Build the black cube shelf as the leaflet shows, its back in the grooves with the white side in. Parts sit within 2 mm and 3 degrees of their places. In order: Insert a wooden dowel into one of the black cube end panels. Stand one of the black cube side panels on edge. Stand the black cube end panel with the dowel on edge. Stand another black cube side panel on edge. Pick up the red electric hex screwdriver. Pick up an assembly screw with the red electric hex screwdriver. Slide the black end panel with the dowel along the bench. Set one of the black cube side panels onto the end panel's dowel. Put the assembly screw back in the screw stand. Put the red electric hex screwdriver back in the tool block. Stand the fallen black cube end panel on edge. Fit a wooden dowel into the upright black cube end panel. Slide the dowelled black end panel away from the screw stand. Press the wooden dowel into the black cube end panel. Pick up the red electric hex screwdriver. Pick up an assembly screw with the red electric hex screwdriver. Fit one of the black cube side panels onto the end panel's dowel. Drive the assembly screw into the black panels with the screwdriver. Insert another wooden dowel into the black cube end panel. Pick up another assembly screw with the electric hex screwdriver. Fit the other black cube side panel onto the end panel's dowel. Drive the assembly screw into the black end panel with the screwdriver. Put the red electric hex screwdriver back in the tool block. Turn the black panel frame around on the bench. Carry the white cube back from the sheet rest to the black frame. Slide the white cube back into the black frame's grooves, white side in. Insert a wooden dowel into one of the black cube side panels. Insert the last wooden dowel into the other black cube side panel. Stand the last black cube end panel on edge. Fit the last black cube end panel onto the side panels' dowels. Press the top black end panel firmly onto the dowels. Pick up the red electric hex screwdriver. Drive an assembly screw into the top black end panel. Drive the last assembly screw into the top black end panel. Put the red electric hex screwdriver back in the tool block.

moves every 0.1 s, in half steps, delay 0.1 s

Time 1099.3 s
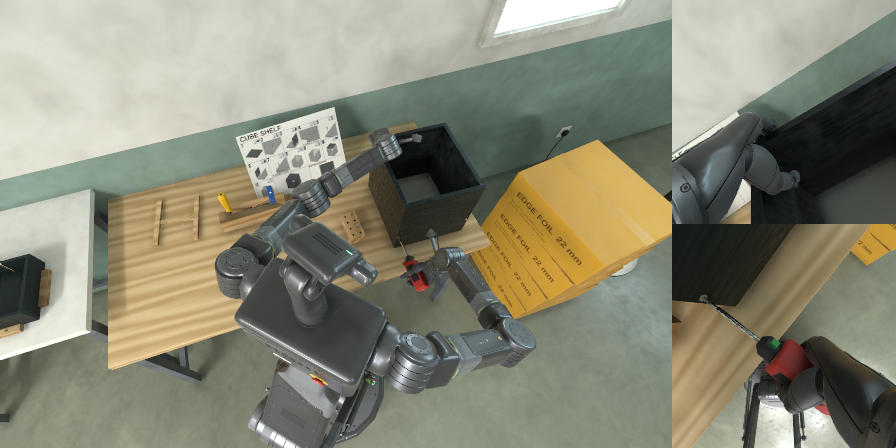C560 R558806372417554482548583529000t518538619i520551621m505531598r490535607l476547600e608738299 L543756483514596525523522405049t515484624i521421625m504421625r488422622l473419610e477722401

R496492505499500502500e500494513 Li499520496r500501499
R497494503500500500500 L503498490
R499494502498500499500 L503498490
R498494499500498497500 L502496491i500519496m500505499
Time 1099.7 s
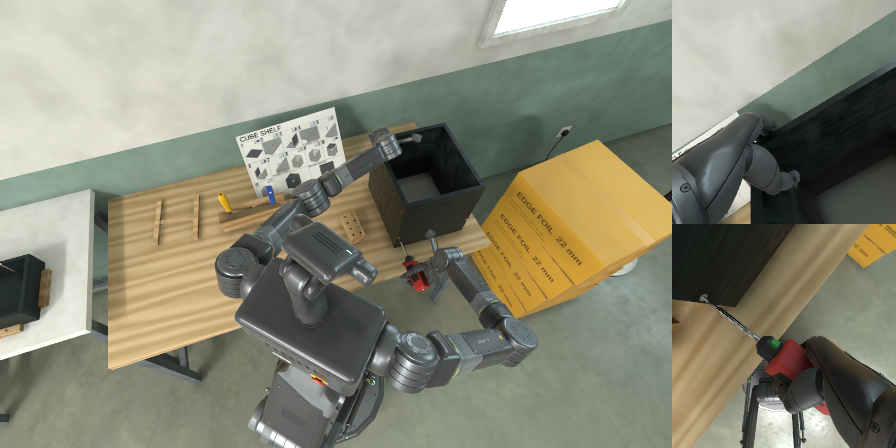C560 R558807371419556483550581530000t518538619i520551621m505531598r490535607l476547599e608737299 L543756484514596525523521405047t515484624i520423625m504423625r488422621l473419610e477722401

R500494497499498494500 L501496493m500504499r500499501
R500496497502500491500 L502496494m500503499
R501496496502500491500 L502496494i500515497m500501499
R501498496503500490500 L502494494i500513497
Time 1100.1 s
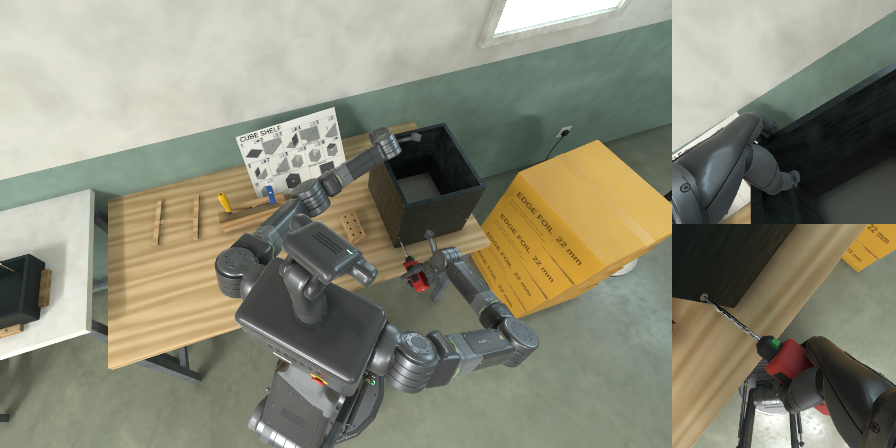C560 R558807371421559483553580530000t519538619i520551621m506531598r490535607l476547599e609736299 L543756484514596525523521405043t515484625i521427625m504426624r488422622l473419610e477722401

R501498493502498491500 L501494496i500511498m500497501
R502498488 L500494497i500509498m500496502
R503496484 L498494499i500507499m500496501
R504496483 L498494499i500505499
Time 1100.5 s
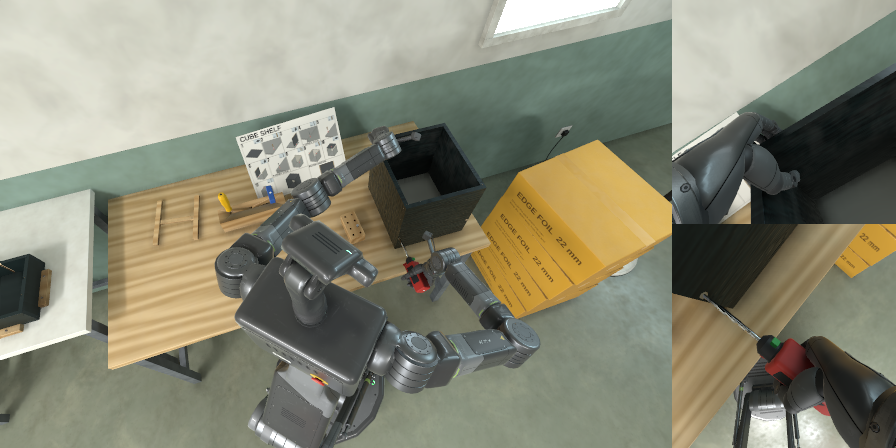C560 R559807370424563484556577531000t519538619i520551621m506531598r490535607l476547599e609736298 L543756485514596524523521405043t515484625i521430624m504423625r488422622l473419610e478721401

R503496484 L497492500i500502500
R503496484 L497492500i500501500
R502498488 L497494503i500499500
R501498493 L496496502i500497500
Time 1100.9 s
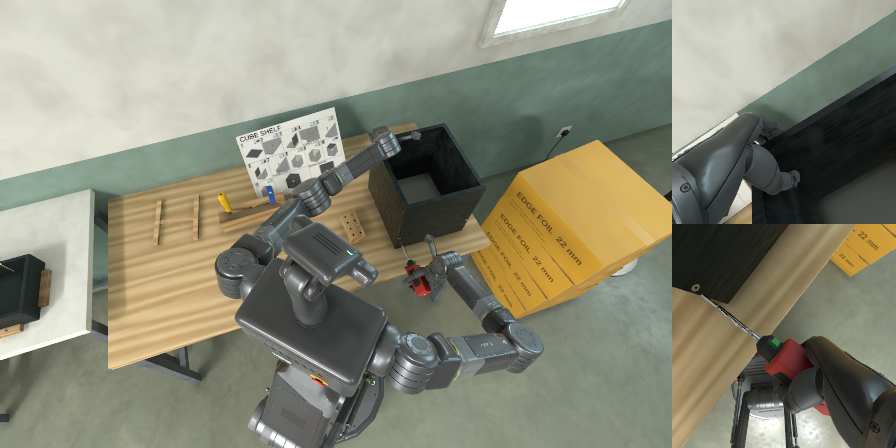C560 R560807367424563484556577531000t519538619i520551621m506531598r490535607l476547599e610735295 L543755485514596524522521405043t515484625i521431625m504422625r488422622l473419610e478720401

Li500495500
Li500493501
Li500494501
hold
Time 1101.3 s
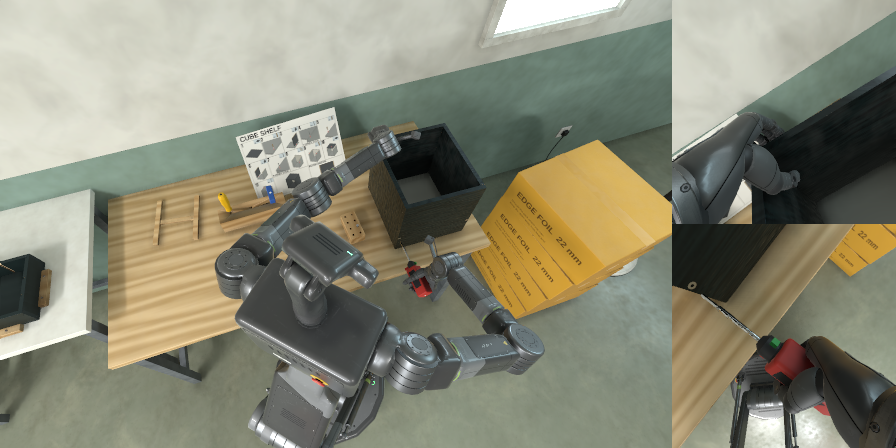C560 R560807366424563484556577531000t519538619i520551621m506531598r490535607l476547599e610735295 L543755486514596524522521405046t515484625i521425625m504422625r488422622l473419610e478720401

hold
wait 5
R494494498504494495500 L497494497
R488494498509486492500 L497490497
R481494498514476489500 L497484497
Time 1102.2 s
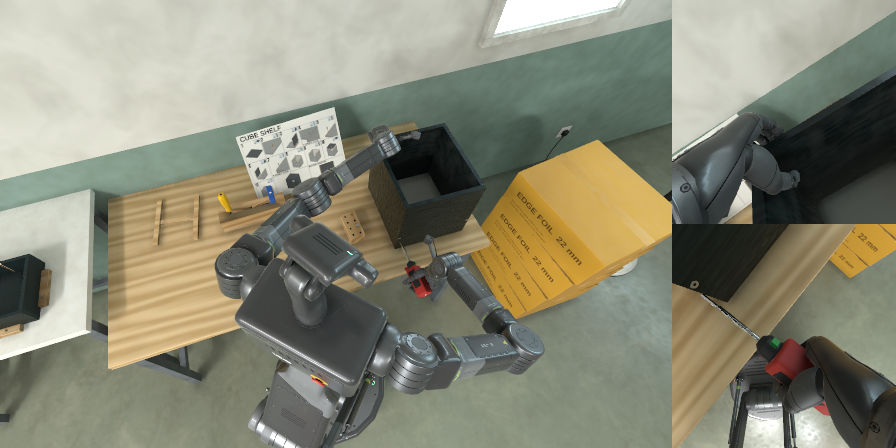C560 R560807366425564483556575534000t519538619i520551621m506531598r490535607l476547599e610735295 L542755486514596524522521405048t515484625i521422626m504422625r488422622l473419610e478720401

R476494498517470488500 L496482499
R473492501518466487500 L497480497
R473492504520466485500 L497482497
R472494509520466485500 L497482497
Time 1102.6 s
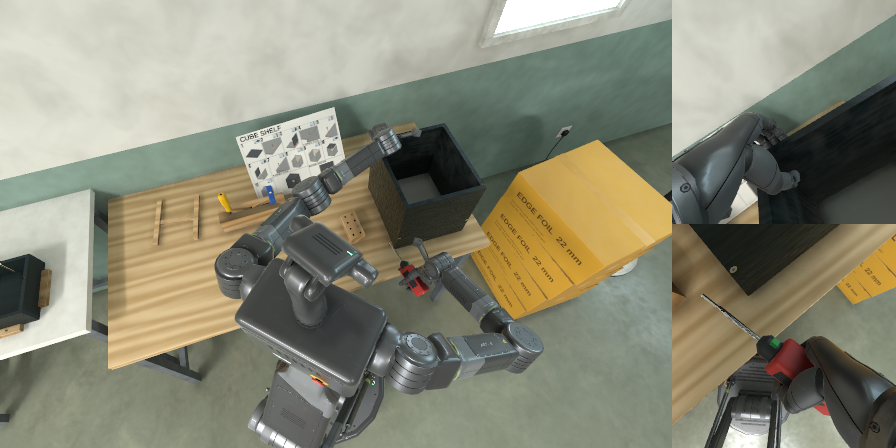C560 R556807366434572476553566553000t519538619i520551621m506531598r490535607l476547599e610735296 L542752485514596524522521405048t515484625i521422626m504422625r488422622l473419610e478719401

R473494511520468485500 L496482499
R473494514520466485500 L496480499
R473492517520466485500 L496480499
R472492519518466484500e494498526 L497480497
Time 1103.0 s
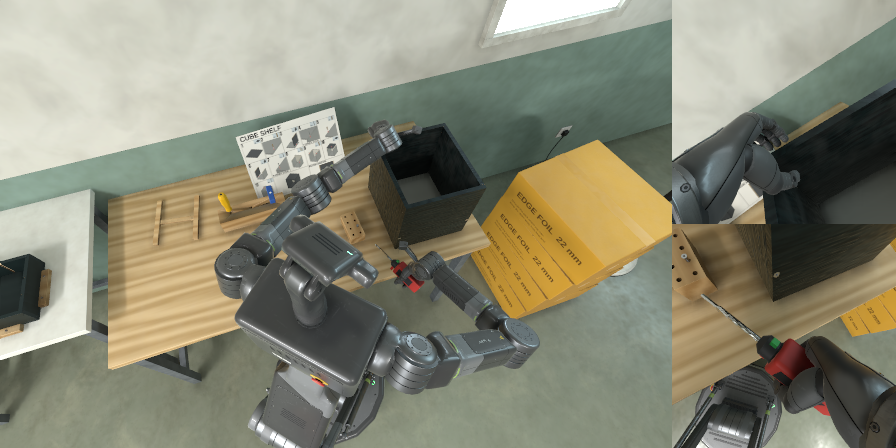C560 R552807368447581473545553572000t519538619i520551621m506531598r490535607l476547599e609736298 L542748486514596524522521405048t515484625i521422626m504422625r488422622l473419610e478718401

R471492520518468484500e493498528 L497480497
R471490520521468484500e491500527 L496480499
R470492522521468484500e490504525 L496482499
R470490525521466484500 L496482499
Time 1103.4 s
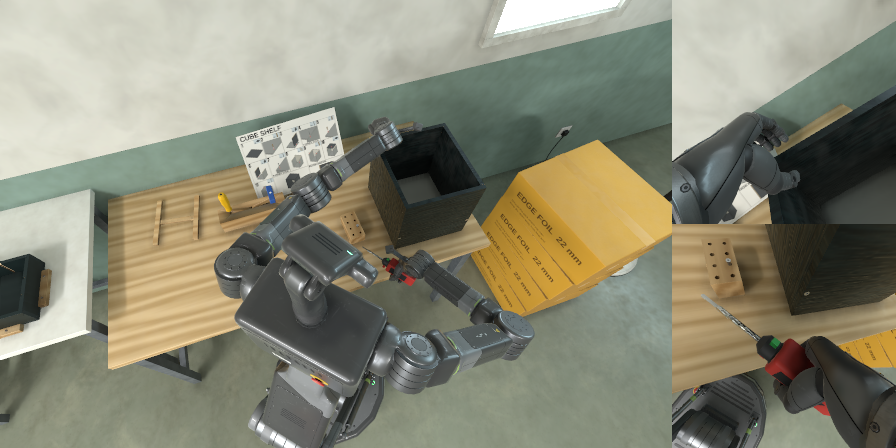C560 R547806372462589474532539586000t519538619i520551621m506531598r490535607l476547599e607736303 L542745486514596524522521405048t515484625i521422626m504422625r488422622l473419610e478716402

R470488525518466484500 L496480499
R469486526519468482500 L494480501
R466486526519468482500 L493480502501500498500
R466488526519468482500 L492482501501498498500
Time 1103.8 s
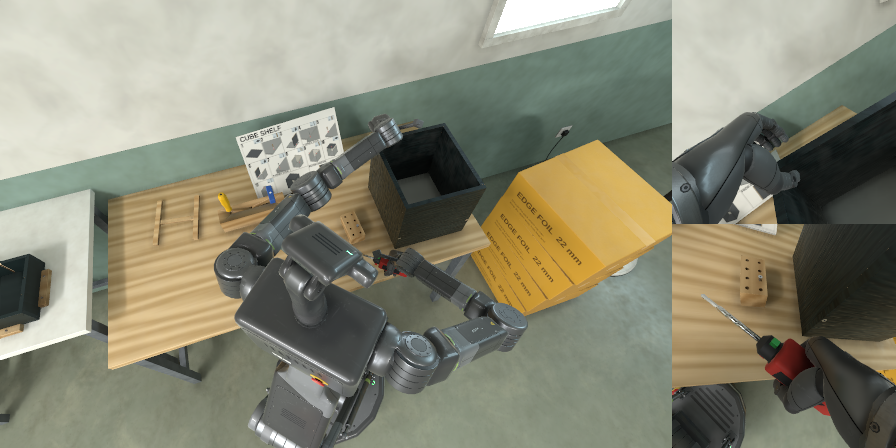C560 R542805377478595479515525596000t519538619i520551621m506531598r490535607l476547599e605737309 L542742486514596524522521405048t515484625i521422626m504422625r488422622l473419610e478714402

R466486529519468482500 L492482501
R466484529519468482500 L492482501503498500500
R465484531519468482500 L493482502
R465484531519470482500e483494537 L492482501504500498500
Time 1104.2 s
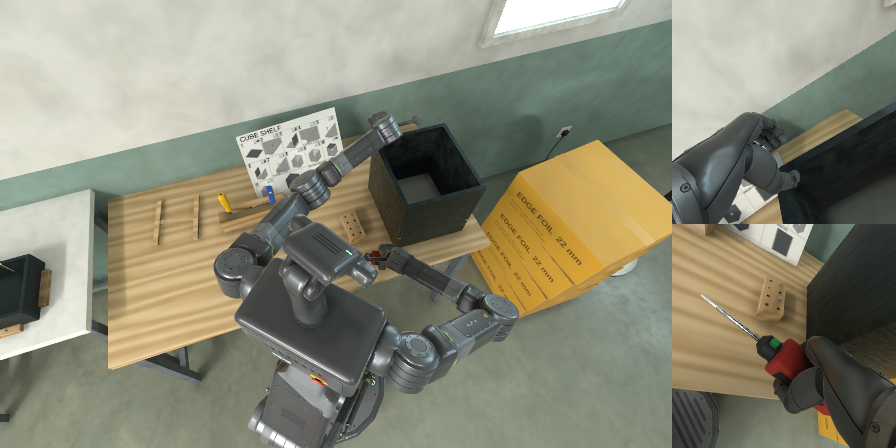C560 R536803383493599488496512599000t519538619i520551621m506531598r490535607l476547599e602738315 L541739487514596526523522405048t515484625i521422626m504422625r488422622l473419610e477713402

R462482531521470484500 L492482501
R462480531521470481500 L489484504501498498500
R462480531521470481500 L491484505501498498500
R461478533521470481500 L492484504504498498500
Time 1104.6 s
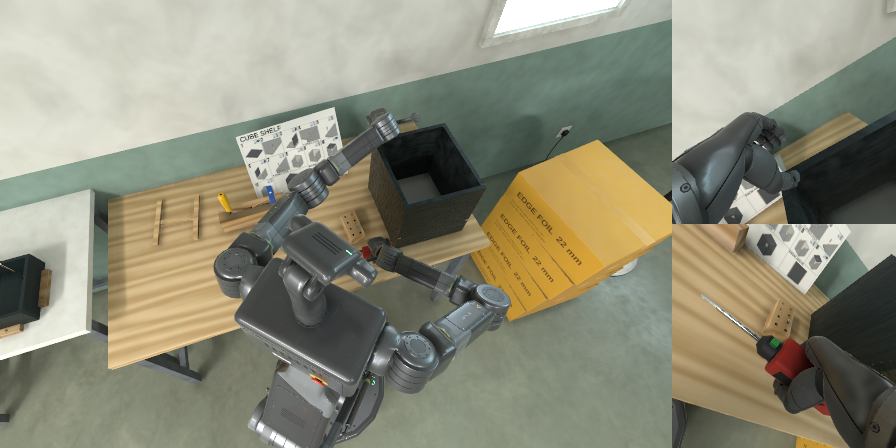C560 R530800390506600501477501597000t519538619i520551621m506531598r490535607l476547599e598737322 L540736488515595527524523406048t515484625i521422626m504422625r488422622l473419610e476713403

R462478531521470481500 L490484502504498498500
R459476531521470481500 L489484504
R458476530521470481500e475488537 L489484504503498500500
R456474532522470482500e475486537 L489484504504498498500
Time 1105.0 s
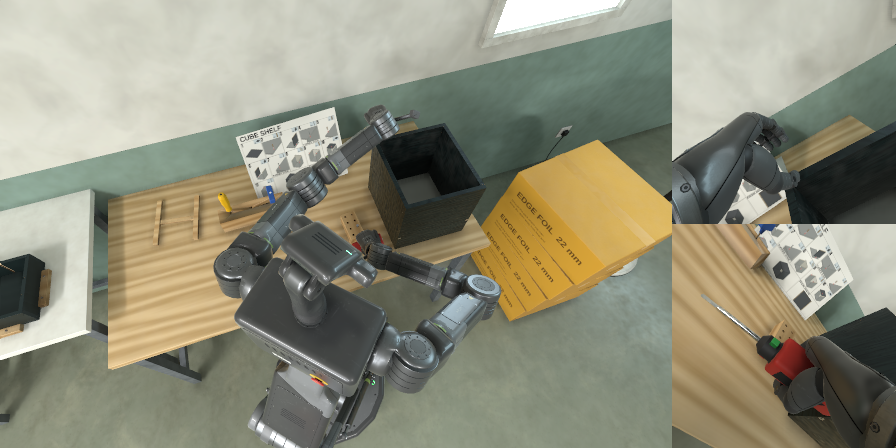C560 R523797397517597517457492590000t519538619i520551621m506531598r490535607l476547599e594736329 L538734489515594529525525406048t515484625i521422626m504422625r488422622l473419610e475712404

R455474530524472480500e473486537 L490484502504498498500
R456474529522472479500 L489484504504498498500
R456472529522472479500 L489484504
R455472528522472479500 L489486504504498498500
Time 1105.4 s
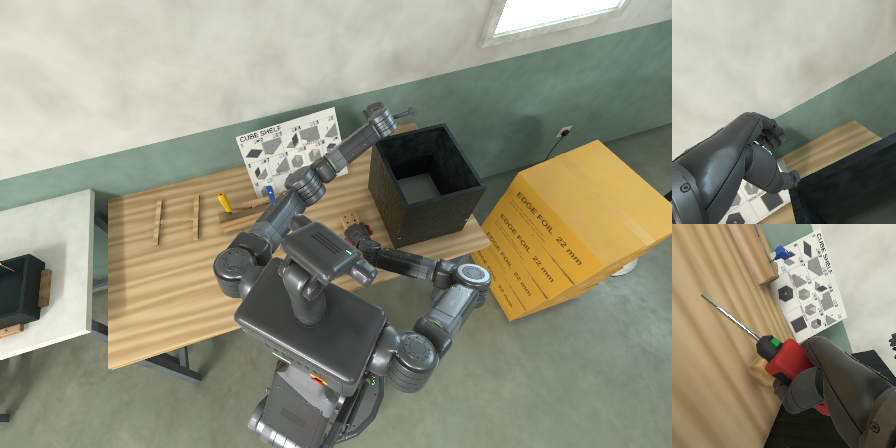C560 R515792404525590535439487578000t519538619i520551621m506531598r490535607l476547599e589734336 L537731490516593532527527407048t515484625i521422626m504422625r488422622l473419610e474712404

R452470528524474480500 L492484504
R450468527524474480500 L492484504504498498500
R451468525524474480500 L490484502
R451468522525474479500e469480532 L490484502504498498500
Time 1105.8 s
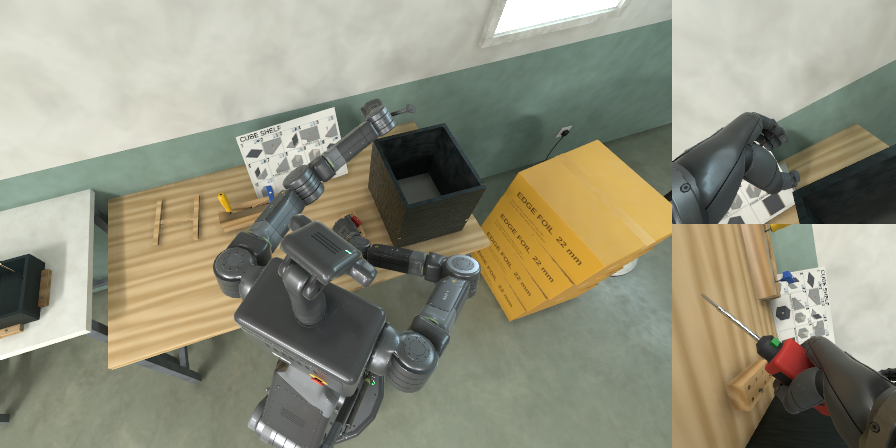C560 R507787410529581551426485566000t519538619i520551621m506531598r490535607l476547599e583732342 L535729492516593533528528408048t515484625i521422626m504422625r488422622l473419610e473712405

R450466524525474479500 L490484502
R448464523525474479500 L492484504504498498500
R448466520525476479500 L490486502
R448464517525476479500 L492486504503498500500
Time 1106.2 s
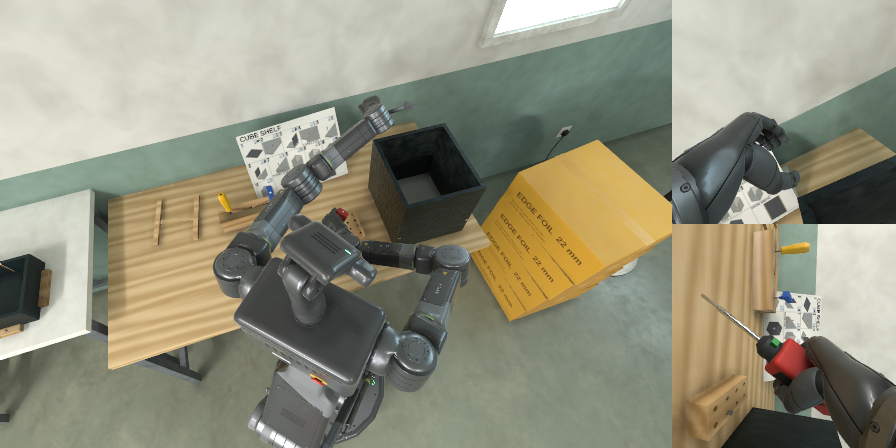C560 R496780416529565570413488547000t519538619i520551621m506531598r490535607l476547599e576729347 L533726493517592536529530409048t515484625i521422626m504422625r488422622l473419610e472711406

R447464514525476479500 L492484504503498500500
R447462514526476480500e467476525 L492484504504498498500
R446462513526478480500e464482522 L492484501
R446462510526478480500e469500513 L490484502503498497500
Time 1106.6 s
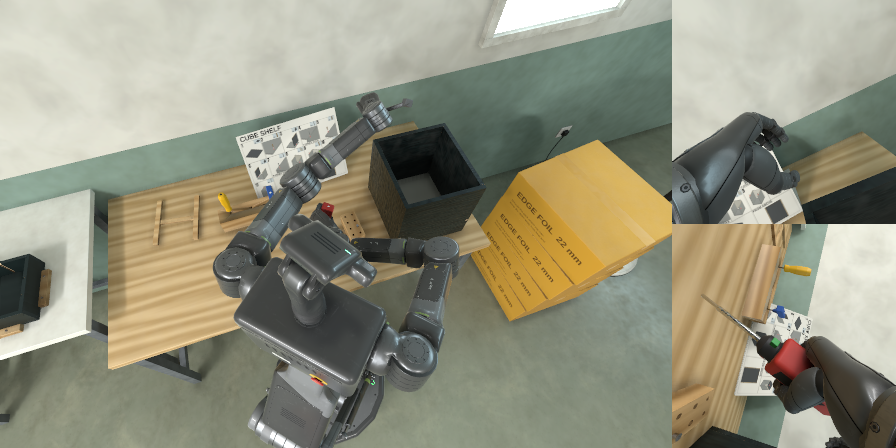C560 R487774420526550583406493533000t519538619i520551621m506531598r490535607l476547599e570726352 L532724494517591537531531410048t515484625i521422626m504422625r488422622l473419610e471710406

R445462507528478479500e473522504 L493484502504498498500
R445462504529478480500e476536498 L492484504e495490503
R446460503529480480500e475538496 L493484502503498500500e495488503
R450462501527482483500e475532496 L493482502504498498500
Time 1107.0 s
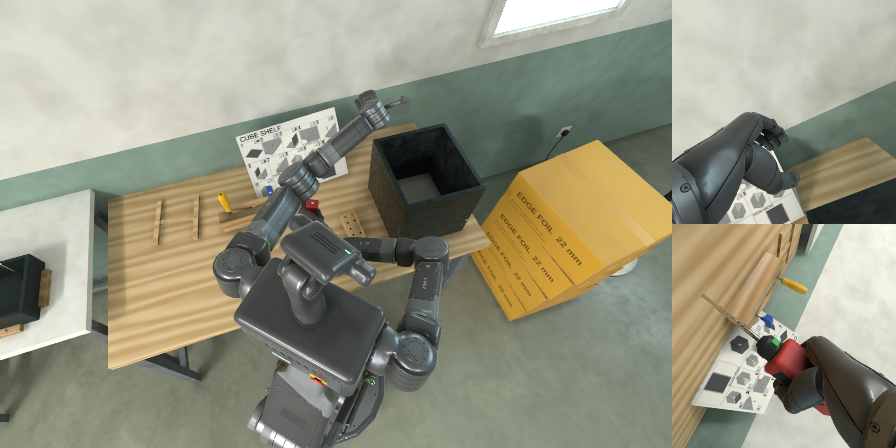C560 R476767423518530594402502519000t519538619i520551621m506531598r490535607l476547599e564728354 L530722495518590539532533411048t515484625i521422626m504422625r488422622l473419610e470710407

R453466501524482483500e477524497 L494486501
R464472500518486487500e483516499 L496490499
R474478497513490490500e487512500 L497492500
R485486496508494496500
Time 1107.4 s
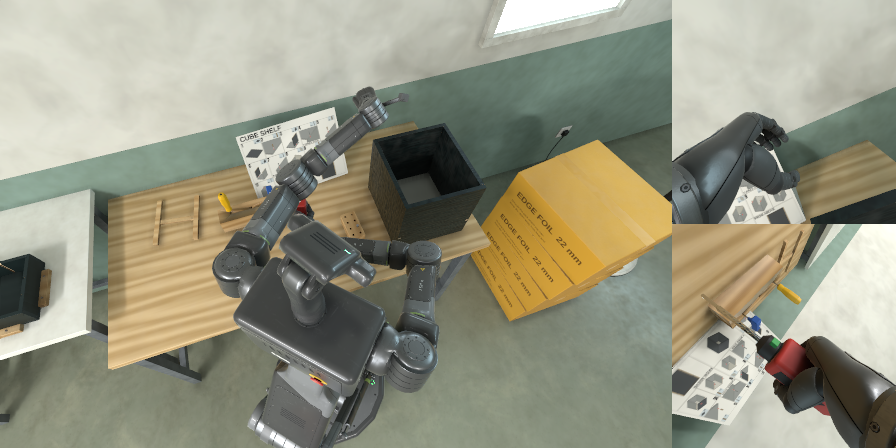C560 R466759424509511599401512508000t519538619i520551621m506531598r490535607l476547599e559733353 L529719497518589541533534412048t515484625i521422626m504422625r488422622l473419610e468709408

hold
hold
R503498497498500499500 L501496496
hold
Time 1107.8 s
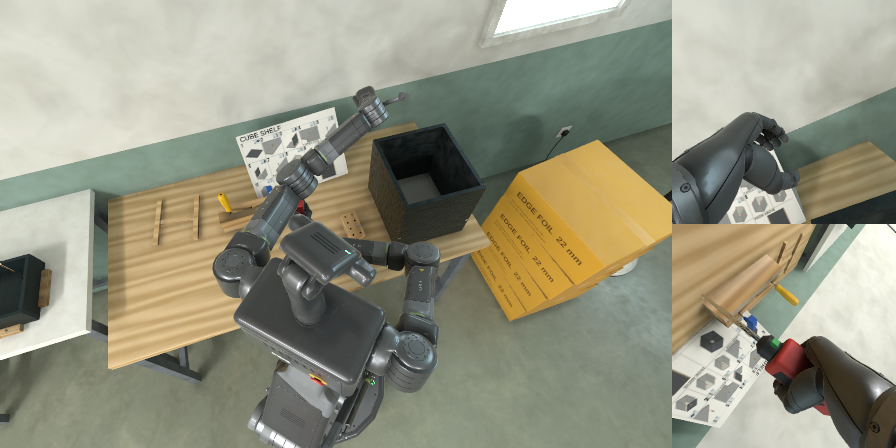C560 R465758424508508599401512506000t519538619i520551621m506531598r490535607l476547599e558735353 L529719497518589541533534412048t515484625i521422626m504422625r488422622l473419610e468708408

L499496494501498498500
hold
hold
R501496498 L500498497
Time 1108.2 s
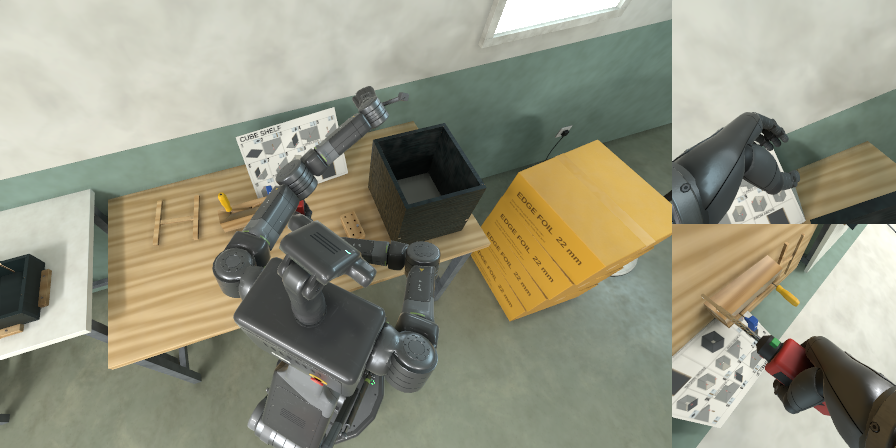C560 R465759424508508599401513506000t519538619i520551621m506531598r490535607l476547599e558734353 L529719497519589542534534412048t515484625i521422626m504422625r488422622l473419610e468709408

hold
B501499500
B506495496
B517486488
B529476480
L517502501 B539468474
